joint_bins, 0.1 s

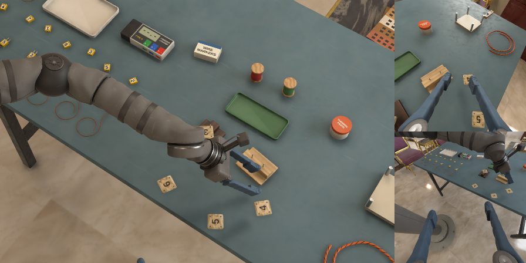R joints 11 52 14 140 -116 109 -57, 365 -210 267, 25 70 -67, 96 -29 6, 124. L joints 78 5 -93 56 -137 52 28, 775 -69 90, 61 -28 -74, -41 -91 1, 47. Camera 366 -640 1575, 20 44 -88, 92 -39 1

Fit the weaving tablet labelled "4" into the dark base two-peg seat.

128 128 128 128 128 128 128 255 123 123 130 118 130 119 124 97
